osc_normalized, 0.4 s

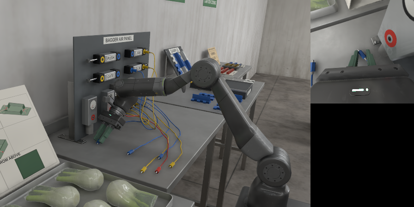R 735 163 18, 18 68 -71, 97 -26 0, 24. Base. Camera 52 1123 538, 40 -87 -29, -90 -43 6

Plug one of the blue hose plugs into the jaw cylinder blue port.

[0.000, 0.000, 0.000, 0.000, 0.000, 0.000, 1.00, 0.000, 0.000, 0.000]
